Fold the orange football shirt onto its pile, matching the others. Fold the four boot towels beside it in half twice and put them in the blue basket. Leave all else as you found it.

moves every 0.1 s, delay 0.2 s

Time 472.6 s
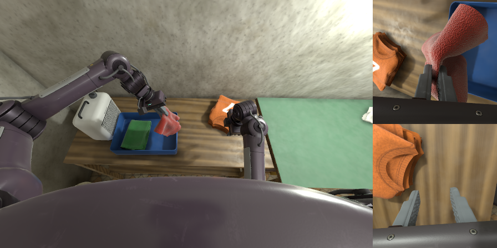C560 R553655331500599514501514401044e551619236 L475633340541591497409541499008e396568289 E500560

B503510500
hold
hold
hold
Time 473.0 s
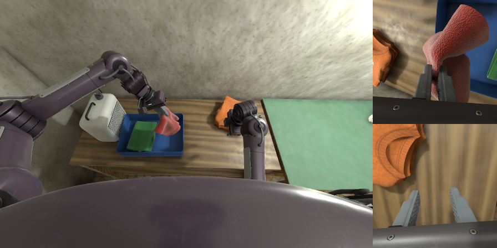C560 R553655331500599514501514401044e550619236 L475633340541591497409541499008e396568289 E500560

hold
hold
hold
hold
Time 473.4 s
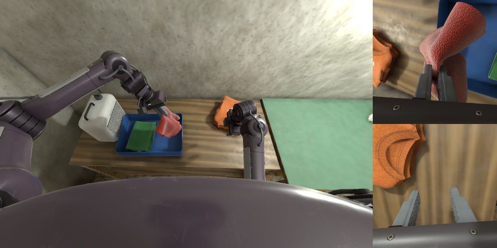C560 R553655332500599514501514401044e550619236 L475633340541591497409541499008e396567289 E500560

hold
hold
hold
hold
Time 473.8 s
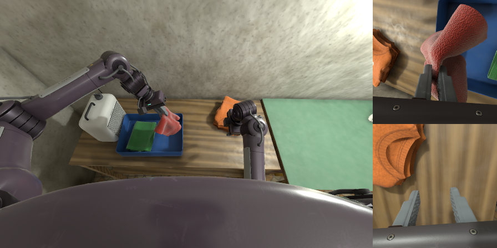C560 R553655331500599514501514401044e550619236 L475633340541591497409541499008e395567289 E500560

hold
hold
hold
hold
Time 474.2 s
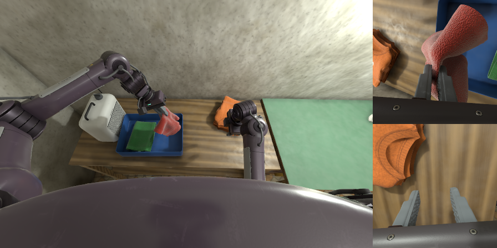C560 R553655331500599514501514401044e550619236 L475633340541591497409541499008e396567289 E500560

hold
hold
hold
hold
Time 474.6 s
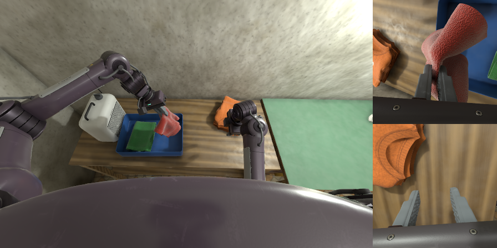C560 R553655331500599514501514401044e550619236 L475633340541591497409541499008e395567289 E500560

hold
hold
hold
hold
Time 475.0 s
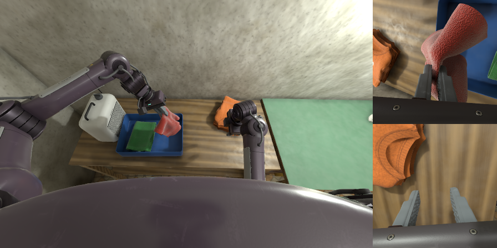C560 R553655331500599514501514401044e550619236 L475633340541591497409541499008e396567289 E500560

hold
hold
hold
hold
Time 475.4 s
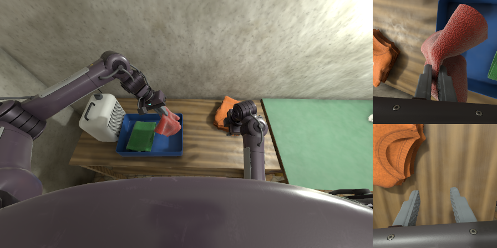C560 R553655331500599514501514401044e550619236 L475633340541591497409541499008e396567289 E500560

hold
hold
hold
hold
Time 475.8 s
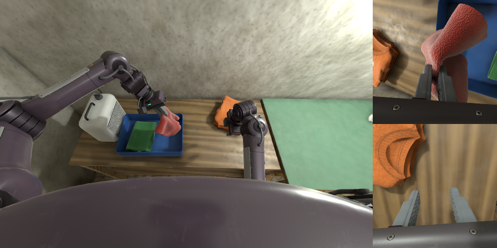C560 R553655331500599514501514401044e550619236 L475633340541591497409541499008e396567289 E500560

hold
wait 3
L500499499
L499499499502503500500
L497499499503506501500e500493503
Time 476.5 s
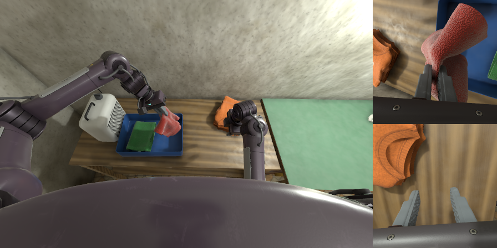C560 R553655331500599514501514401044e550619236 L475633340541591497409541499008e395567289 E500560

L496500499503508502500e500487505
L496500500504509502500e500487505
L495500500505510502500e500487505
L495499499505510502500e500486505
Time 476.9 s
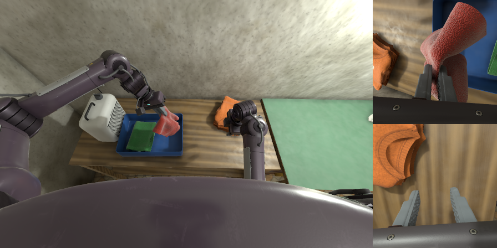C560 R553655331500599514501514401044e550619236 L473634340538592497408538509008e395563290 E500560

L495499499505511502500e501484506
L493500499505512503500
L493500500505512503500
L494500500505513504500
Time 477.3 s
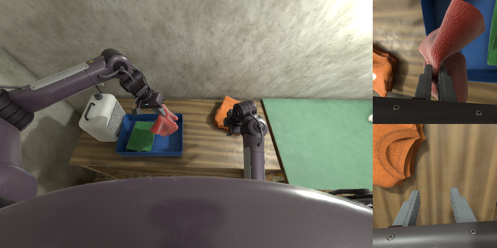C560 R553655331500599514501514401044e550619236 L471634340535594498410534526008e394557291 E500560

L493500500505514504500
L493500500505514504500
L493500499505514504500
L493500499505515504500e502492503
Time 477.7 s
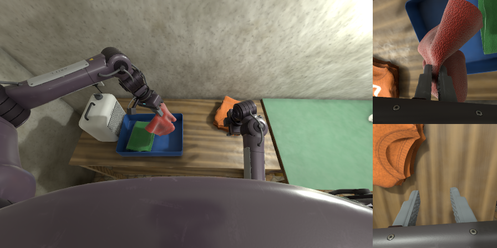C560 R553655331500599514501514401044e550619236 L467634341528596499416526548008e394556292 E500560

L492500499504515504500e503486505
L492500500504515504500e502488503
L492501500505516504500e503493504
L492501499504517504500
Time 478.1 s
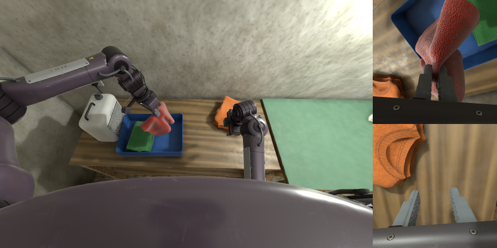C560 R553655331500599514501514401044e550619236 L464635341523597499426519564008e395551293 E500560

L492500499504517504500
L491500500504517504500
L491501499504517504500
L491501499503518504500
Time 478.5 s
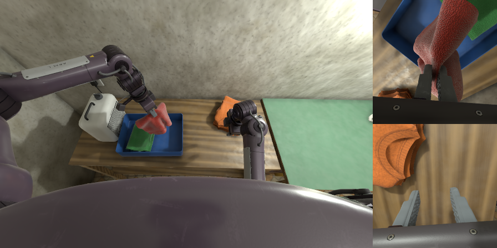C560 R553655331500599514501514401044e550619236 L460635341518598500443510582008e395549293 E500560

L491500499503518504500
L491500499503518504500
L491501499502518504500e504488504
L491501499502518504500e504485505
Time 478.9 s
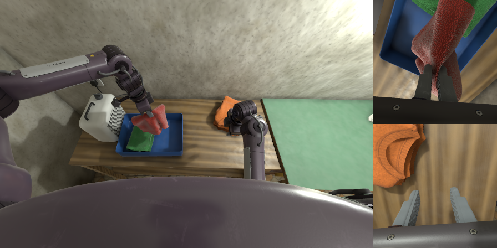C560 R553655331500599514501514401044e550619236 L455636341511599500470503595008e395547293 E500560

L491500499502519504500e503491503
L491501499502519504500e503496502
L490501499501519504500e502497502
L490501498501519503500e502495501
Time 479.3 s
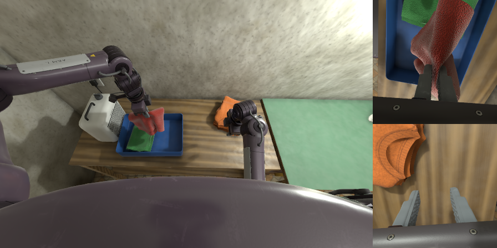C560 R553655331500599514501514401044e550619236 L451637342505600500497500600008e396543294 E500560

L490501498501518503500
L491501499500518504500
L491501499500519504500
L491501499500519504500
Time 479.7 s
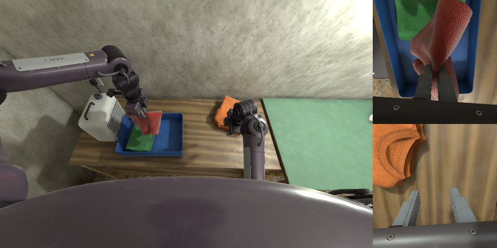C560 R553654331500599514501514401044e550619237 L447637341501600500521500598008e396540294 E500560

L491501499500518503500
L491501499499518503500
L490501498499518503500
L491501498499518503500
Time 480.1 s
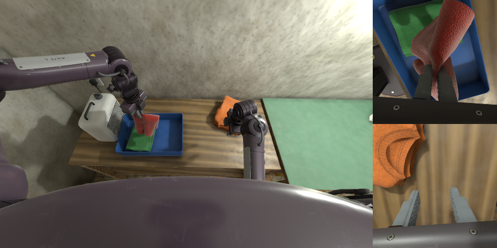C560 R553654331500599514501514401044e549619237 L442638341495600500550503586008e396539295 E500560

L491501499499517503500
L491501499499517503500
L492501499499517503500
L492501498499517503500e503494502
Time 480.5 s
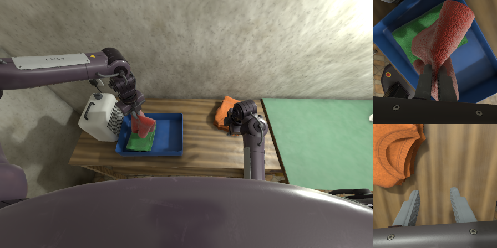C560 R553654331500599514501514401044e549619237 L438639341492600500568506573008e396538295 E500560

L492501498498516503500
L492501498498516503500
L492501498498515502500
L492501499498514502500
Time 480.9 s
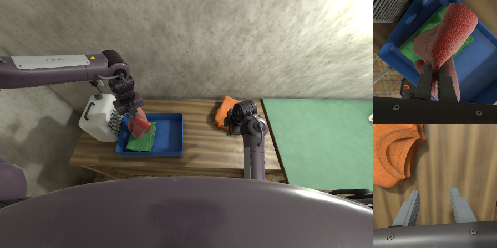C560 R553655331500599514501514401044e550619236 L434640341487599500585511551008e397537295 E500560

L493501499498514502500
L493501498498514502500e501502501
L493500498498513502500e499504500
L493500498498513502500e501501501
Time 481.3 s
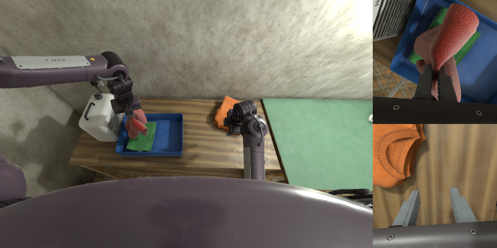C560 R553655331500599514501514401044e550619236 L430641341484599500594515532008e397537294 E500560

L494501498498512502500
L495501498498512502500
L495500499498511502500
L495500499498510501500
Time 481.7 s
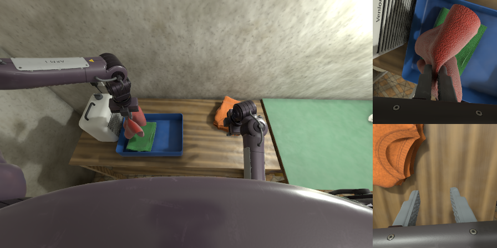C560 R553655331500599514501514401044e550619236 L427642341481598500597519514008e396537294 E500560

L496500498498509501500
L496500498499508501500
L498499499499506501500
L500499499
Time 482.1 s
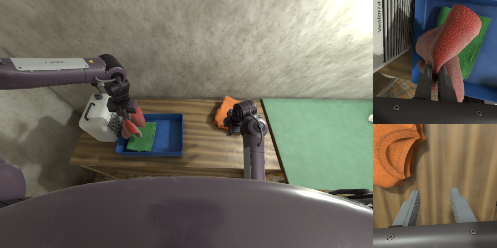C560 R553655331500599514501514401044e550619236 L425643340480598500598520502008e396536294 E500560

hold
hold
hold
hold
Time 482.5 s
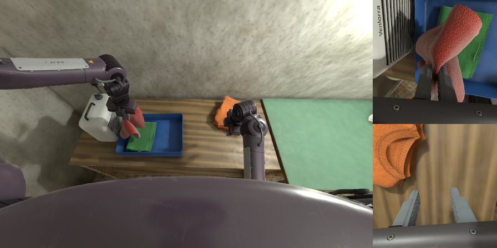C560 R553655331500599514501514401044e550619236 L425643340479598500598521499008e396536294 E500560

L502499499
hold
hold
hold
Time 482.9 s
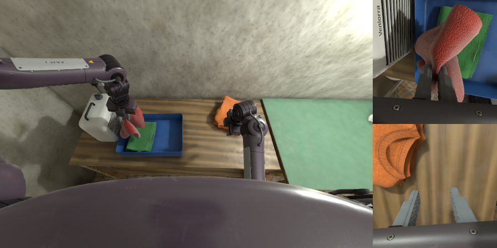C560 R553655331500599514501514401044e550619236 L425643341479598500598521499008e397536294 E500560

hold
hold
hold
hold
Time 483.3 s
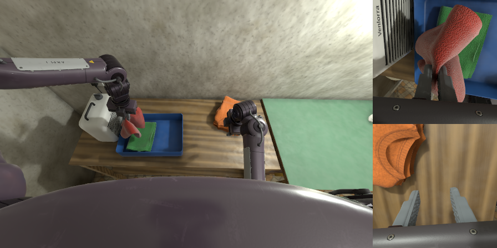C560 R553655331500599514501514401044e550619236 L425643341479598500598521499008e397536294 E500560

hold
hold
hold
hold
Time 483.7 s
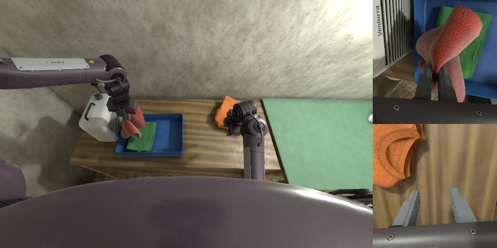C560 R553655331500599514501514401044e550619236 L425643341479598500598521499008e397536294 E500560

hold
hold
hold
hold
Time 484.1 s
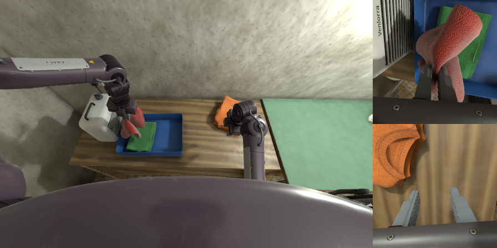C560 R553655331500599514501514401044e550619236 L425643341479598500598521499008e397536294 E500560

hold
hold
hold
hold
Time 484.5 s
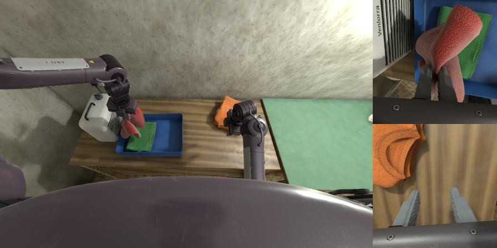C560 R553655331500599514501514401044e550619236 L425643341479598500598521499008e397536294 E500560

hold
L501502498500500501500
L501506498
L501509499501501502500
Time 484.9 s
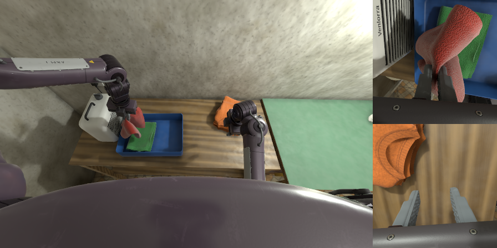C560 R553655331500599514501514401044e550619236 L425644340479598500598521499008e397537295 E500560

L500510499501501502500
L500510499500501502500
L501510499500500502500
L501511498500500502500
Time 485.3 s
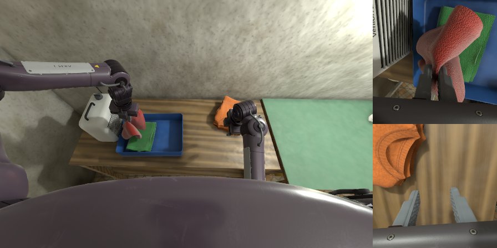C560 R553655331500599514501514401044e550619236 L425649341477597500597523499008e399539296 E500560

L501511499500501502500
L501512499500501502500
L502512498
Re500500503 L503513499501500502500e505514503
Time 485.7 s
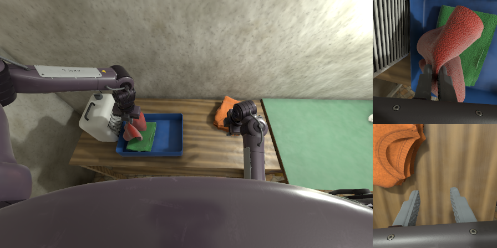C560 R553655331500599514501514401044e550619236 L425654340474597500597526499008e401542298 E500560

L505513499e505516503
L507513498e510512506
L509513499
L510513499500501501500
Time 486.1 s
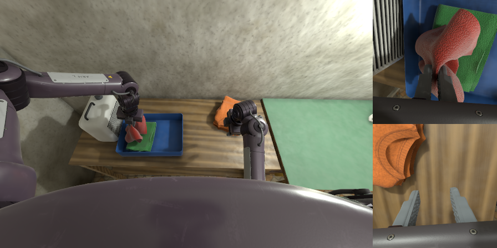C560 R553655331500599514501514401044e550619237 L427659340473596501596527500008e403547300 E500560

L511513499
L512512499500500501500
L513510499
L514510498
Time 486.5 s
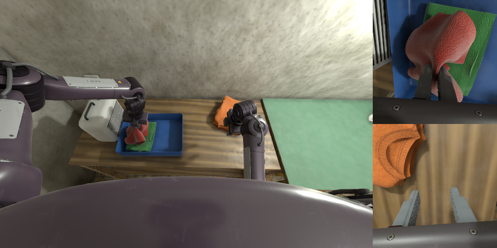C560 R553655331500599514501514401044e550619237 L432666340473596501596528500008e408551302 E500560

L514510498
L515509499500501500500
L516508499500501499500
L517509498
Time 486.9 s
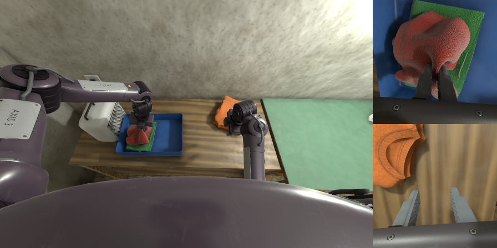C560 R553655331500599514501514401044e549619236 L438670340472596501596528499008e414555304 E500560

L517508499500500499500
L517507499
L516507499
L516506499500501499500
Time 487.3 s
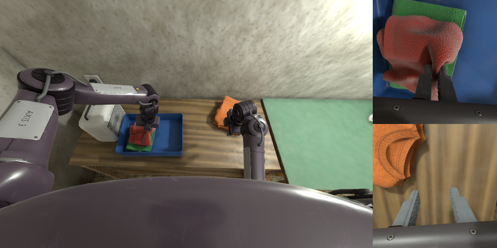C560 R553655331500599514501514401044e549619236 L445674340474597500597526500008e419559306 E500560

L516506498500500498500
L516505498500500498500
L516505499
L517505499500501498500
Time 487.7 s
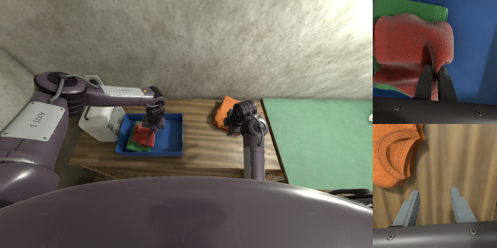C560 R553655331500599514501514401044e549619236 L452677340476597500597524500008e423562306 E500560

L516505499
L515504499500500498500
L514504499500500498500
L514505498500500497500
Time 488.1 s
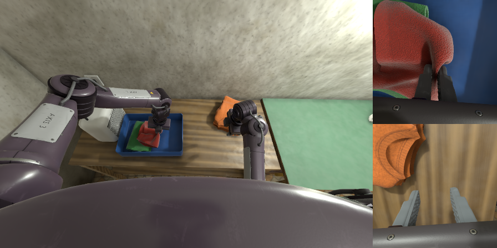C560 R553655331500599514501514401044e549619236 L460680340478598500598522500008e428564307 E500560

L514505498
L513504499501501498500
L513504499501501497500
L511504499500500497500
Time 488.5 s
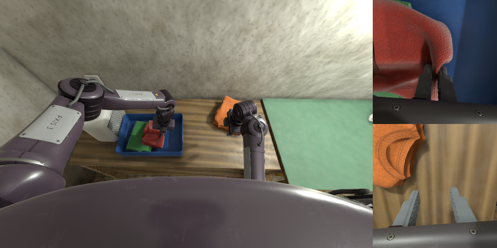C560 R553655331500599514501514401044e549619236 L466682340481598501598519499008e432567307 E500560

L510503499
L510503499500500498500
L510503499500500497500
L509503499500501497500
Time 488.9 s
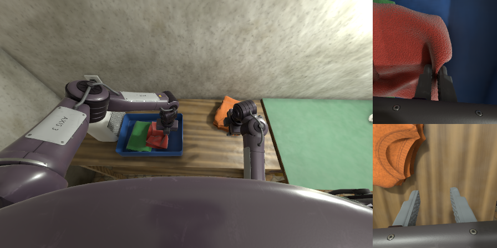C560 R553655331500599514501514401044e549619236 L470684340483599500599517500008e434568307 E500560

L507502499
L504501499500500498500
L502500499500500499500
L500499499500500500500
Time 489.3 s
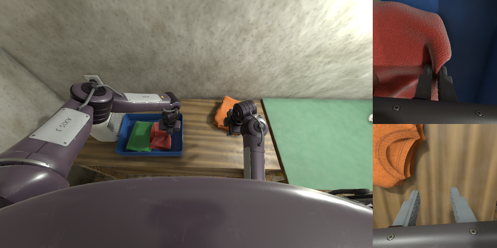C560 R553655331500599514501514401044e549619237 L473685340486599500599514500008e436569306 E500560

hold
hold
L500502499
L501504499500500498500
L501505499
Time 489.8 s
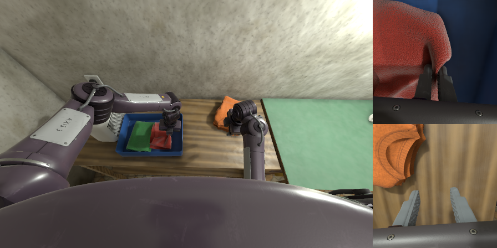C560 R553655331500599514501514401044e549619237 L473686340485599500599515500008e436570306 E500560

L501506499500500498500
L502507499500501498500
L502507499500501497500
L502506499
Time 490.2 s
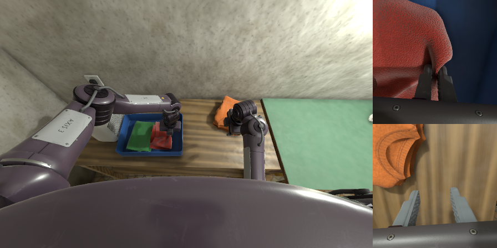C560 R553655331500599514501514401044e549619237 L474688340487599500599513500008e437571306 E500560

L502506499
hold
hold
hold
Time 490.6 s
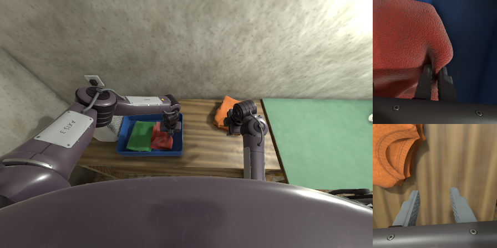C560 R553655332500599514501514401044e549619237 L474690341488599501599512499008e437572306 E500560

L503503498499500498510
L505503498499500498521
L507503498
L507502498499500498531
L506501498
